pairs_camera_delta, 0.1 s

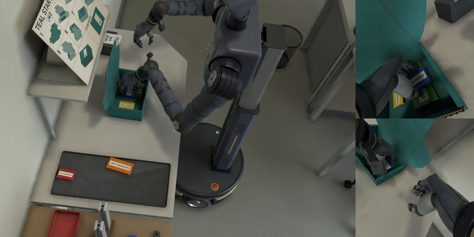R -166 -383 1870, 7 51 86, -97 24 -7, 30, tips 15 24 124, 21 69 125, 4 69 125, -13 70 122, -27 71 109. L -245 -158 1867, -10 54 84, 99 13 3, 53, tips 16 -13 125, 21 -81 126, 4 -81 125, -13 -81 122, -27 -77 109. Base. Camera 1531, 10 -54 -83

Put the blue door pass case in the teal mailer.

R: position x=+0 y=+0 z=+0 thumb thumb_x=+0 thumb_y=+0 thumb_z=+0 index index_x=+0 index_y=+0 index_z=+0 middle middle_x=+0 middle_y=+0 middle_z=+0 little little_x=+0 little_y=+0 little_z=+0 | L: position x=+0 y=+0 z=+0 grip=-15 thumb thumb_x=+0 thumb_y=-14 thumb_z=-2 index index_x=+0 index_y=+8 index_z=+0 middle middle_x=+0 middle_y=+4 middle_z=-1 ring ring_x=+0 ring_y=+1 ring_z=+0 little little_x=+0 little_y=+0 little_z=+0 | base forward=+0 left=+0 turn_left=+0.0
